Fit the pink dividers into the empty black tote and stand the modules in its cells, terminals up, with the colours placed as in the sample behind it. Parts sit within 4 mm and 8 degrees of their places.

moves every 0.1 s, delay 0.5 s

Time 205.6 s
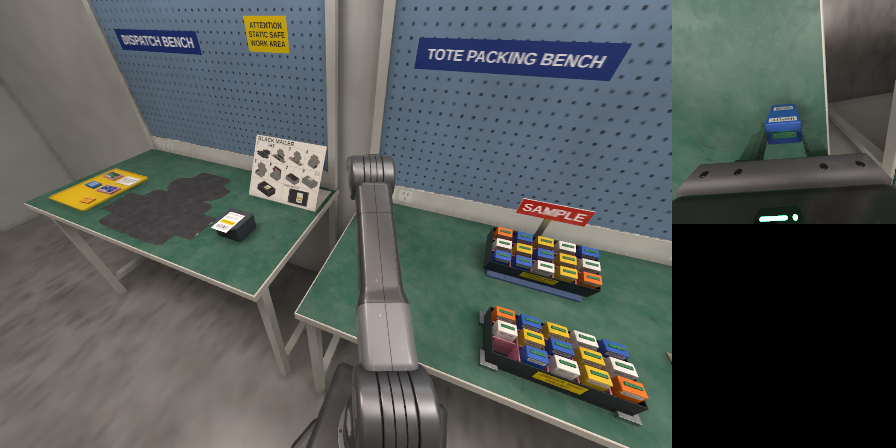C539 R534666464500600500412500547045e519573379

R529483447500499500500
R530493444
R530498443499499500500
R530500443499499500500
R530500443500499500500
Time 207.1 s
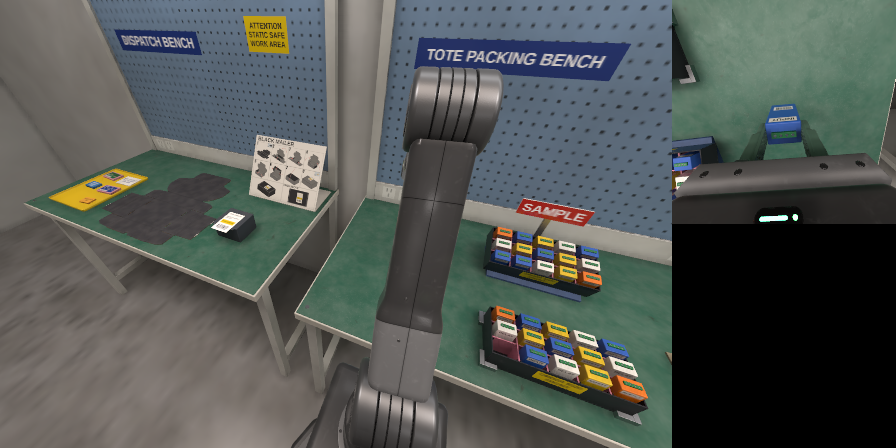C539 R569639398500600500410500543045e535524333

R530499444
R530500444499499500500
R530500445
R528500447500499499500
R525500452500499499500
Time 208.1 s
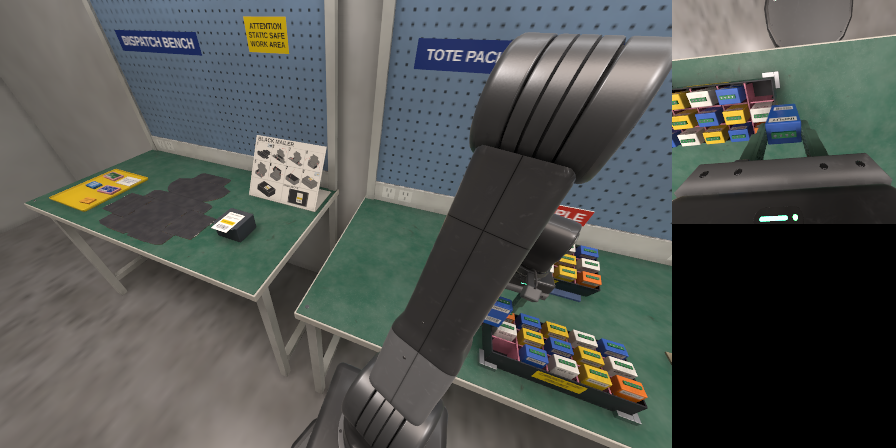C539 R601640338500600501408499540045e545516305

hold
hold
hold
R499499501
hold
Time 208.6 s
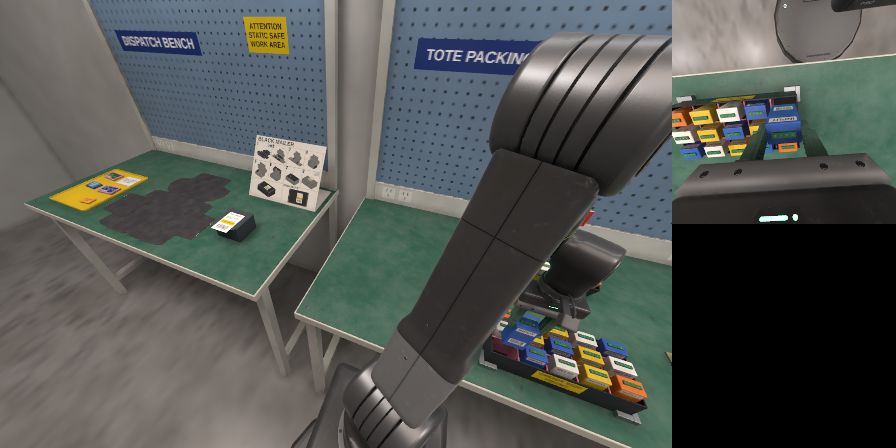C539 R607640326500600500408500539045e547516302

R499500501
hold
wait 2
R499514500
R499531500
R499542501
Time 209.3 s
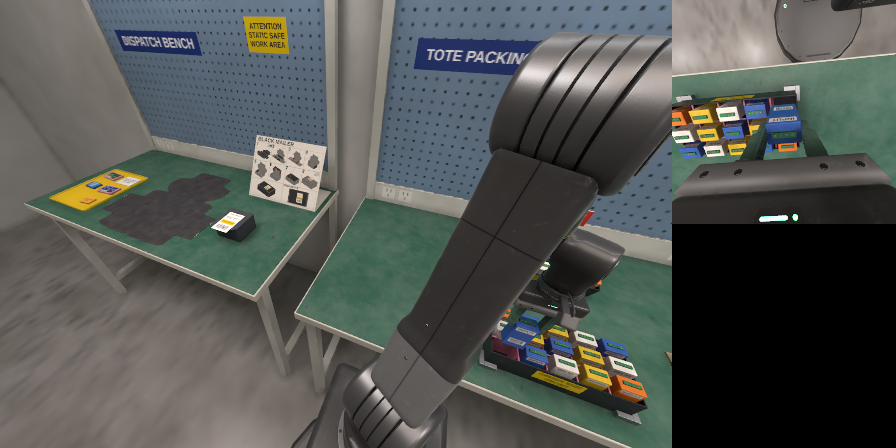C539 R607640327500600500408500539045e547516302

R500543501
R499535500
R499525499
R499515499
R499508499
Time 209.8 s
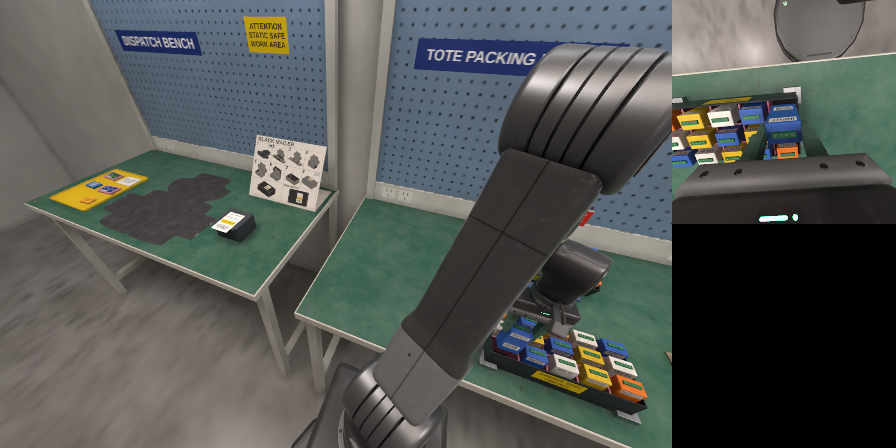C539 R607650327500600500408500539045e552518306

hold
R499500500
hold
hold
R499499499500500500510
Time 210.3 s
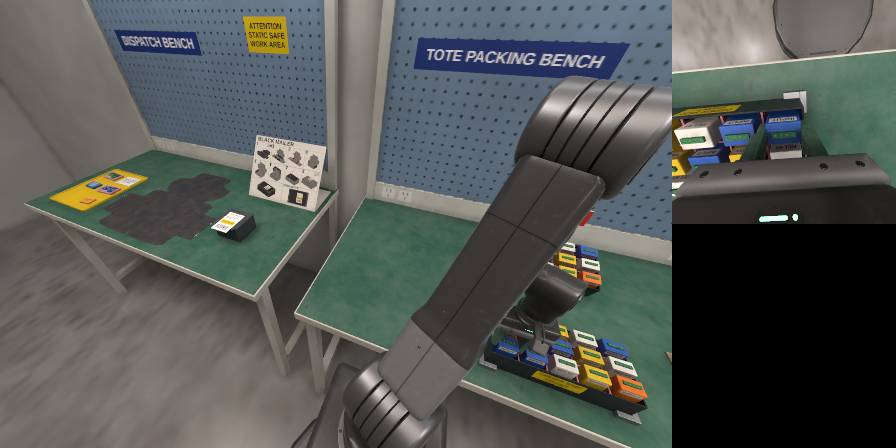C539 R607665327500600500408500539045e564525315

R499499499500500500504
hold
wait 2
R499500500
hold
hold
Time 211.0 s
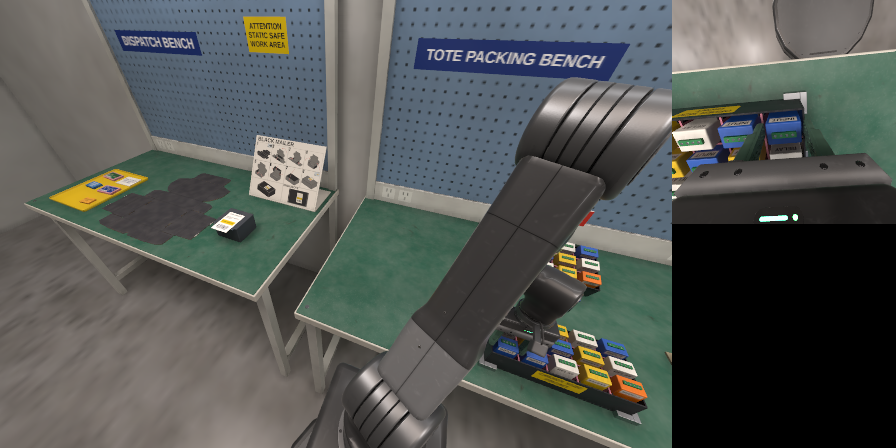C539 R607665327500600500408500539055e564525315

hold
R499485500
R499470500
R500457500
R505450502500500500531
R518452508
R530461514
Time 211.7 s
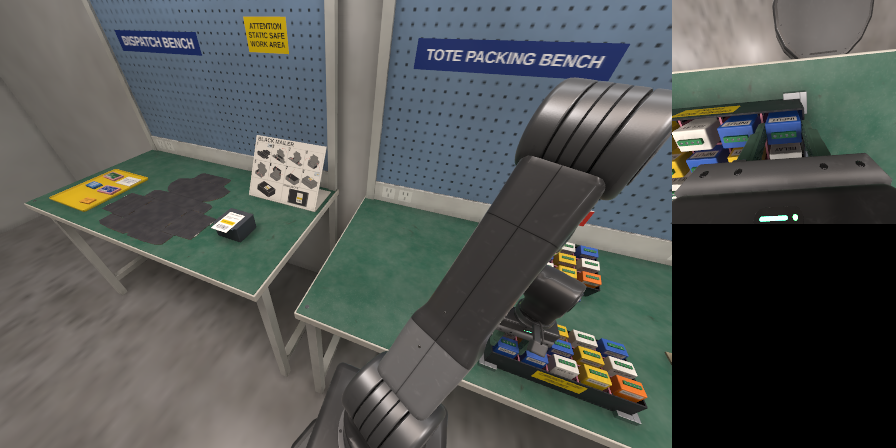C539 R607665327500600500408500539049e564525315

R537473517
R536482516
R528488513
R518492508
R508495504
